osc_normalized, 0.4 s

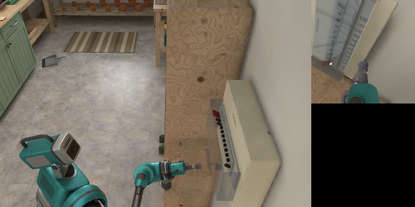R 365 -504 1382, 69 -68 24, -32 -59 -74, 40. Camera -116 -812 2122, 52 56 -65, 73 -68 -1

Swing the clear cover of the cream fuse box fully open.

[0.152, -0.171, 0.119, 0.000, -0.002, -0.014, -1.00]
